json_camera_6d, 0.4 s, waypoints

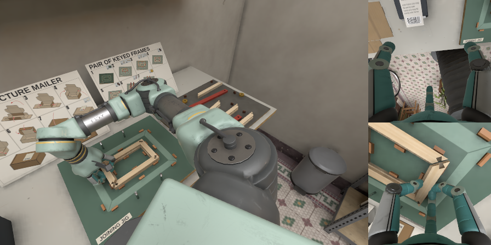R -286 185 621, 15 60 79, -75 59 -30, 12, tips 0 -22 145, 7 8 142, -3 8 143. L -417 233 245, 0 72 70, 42 -63 65, 142, tips 0 82 147, 71 -41 147, -71 -41 147. Base. Head -65 44. Camera 619, 0 -72 -70
{"right": {"position": [-0.286, 0.185, 0.621], "rotation": [0.643, 0.548, -0.536, -0.751, 0.587, -0.301], "gripper": 0.012, "thumb": [0.000, -0.022, 0.145], "index": [0.007, 0.008, 0.142], "middle": [-0.003, 0.008, 0.143]}, "left": {"position": [-0.417, 0.233, 0.245], "rotation": [-0.910, -0.292, 0.296, 0.416, -0.634, 0.652], "gripper": 0.142, "thumb": [0.000, 0.082, 0.147], "index": [0.071, -0.041, 0.147], "middle": [-0.071, -0.041, 0.147]}, "base": [0.000, 0.000, 0.000], "head": [-1.141, 0.772]}

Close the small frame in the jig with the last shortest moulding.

{"right": {"position": [-0.285, 0.189, 0.626], "rotation": [0.643, 0.547, -0.537, -0.751, 0.587, -0.302], "gripper": 0.020, "thumb": [0.000, 0.007, 0.128], "index": [-0.018, -0.011, 0.119], "middle": [0.022, -0.013, 0.117]}, "left": {"position": [-0.417, 0.232, 0.246], "rotation": [-0.910, -0.292, 0.296, 0.416, -0.634, 0.652], "gripper": 0.142, "thumb": [0.000, 0.082, 0.147], "index": [0.071, -0.041, 0.147], "middle": [-0.071, -0.041, 0.147]}, "base": [0.000, 0.000, 0.000], "head": [-1.141, 0.772]}
